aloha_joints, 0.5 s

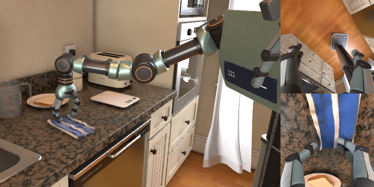R joints 51 24 42 11 -93 -48, 626 -484 936, 2 -7 -100, 86 51 -1, 51, tips 0 -35 145, 12 33 147, -12 34 147. L joints 19 142 129 -37 77 -66, 314 326 1293, 0 0 -100, 0 -100 0, 126, tips 0 75 145, 12 -74 147, -12 -74 147. Torso joints 778. Camera 638 617 1404, -28 -91 -32, -96 28 5
[0.326, 2.475, 2.260, -0.645, 1.343, -1.157, 1.00, 0.000, 0.075, 0.145, 0.012, -0.074, 0.147, -0.012, -0.074, 0.147, 0.898, 0.414, 0.734, 0.199, -1.626, -0.843, 0.40, 0.000, -0.035, 0.145, 0.012, 0.033, 0.147, -0.012, 0.034, 0.147, 0.778]

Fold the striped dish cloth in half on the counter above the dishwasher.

[0.326, 2.476, 2.259, -0.644, 1.343, -1.158, 1.00, 0.000, 0.075, 0.145, 0.012, -0.074, 0.147, -0.012, -0.074, 0.147, 0.902, 0.410, 0.708, 0.196, -1.602, -0.848, 0.39, 0.000, -0.034, 0.145, 0.012, 0.034, 0.147, -0.012, 0.033, 0.147, 0.778]
